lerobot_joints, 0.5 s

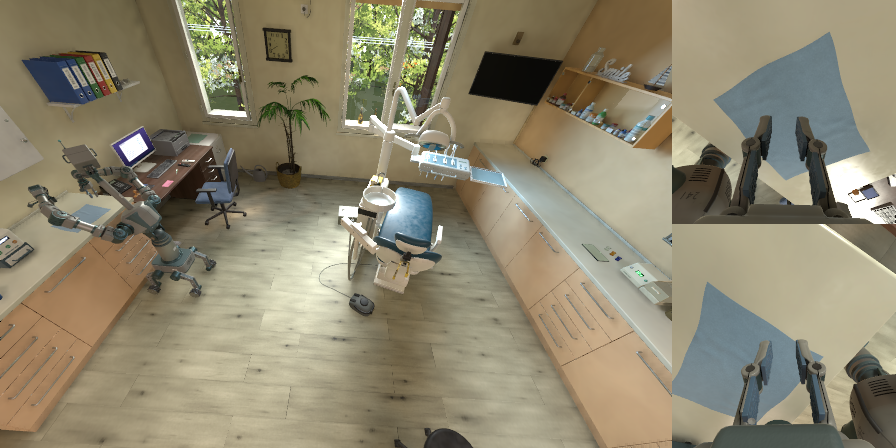R joints 156 28 -104 81 -52 104 -66, 534 -140 1012, -1 0 -100, -88 -48 1, 28. L joints 158 17 -114 60 -49 105 -91, 591 135 1041, 1 0 -100, 77 -64 0, 28. Torso joints 101. Base. Camera -1644 1514 2419, 0 -74 -68, -100 -5 6
{"right_j1.pos": 156.1, "right_j2.pos": 27.6, "right_j3.pos": -104.4, "right_j4.pos": 80.7, "right_j5.pos": -52.3, "right_j6.pos": 104.2, "right_j7.pos": -66.0, "right_grip.pos": 29, "left_j1.pos": 157.6, "left_j2.pos": 17.2, "left_j3.pos": -113.6, "left_j4.pos": 59.8, "left_j5.pos": -48.8, "left_j6.pos": 105.5, "left_j7.pos": -90.7, "left_grip.pos": 30, "t1.pos": 101.1, "forward.pos": 0.0, "left.pos": 0.0, "turn_left.pos": 0.0}

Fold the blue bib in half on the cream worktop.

{"right_j1.pos": 151.4, "right_j2.pos": 18.2, "right_j3.pos": -109.5, "right_j4.pos": 63.9, "right_j5.pos": -54.0, "right_j6.pos": 102.3, "right_j7.pos": -53.8, "right_grip.pos": 29, "left_j1.pos": 152.0, "left_j2.pos": 13.3, "left_j3.pos": -117.8, "left_j4.pos": 48.7, "left_j5.pos": -50.5, "left_j6.pos": 103.7, "left_j7.pos": -81.5, "left_grip.pos": 30, "t1.pos": 101.2, "forward.pos": 0.0, "left.pos": 0.2, "turn_left.pos": 0.0}
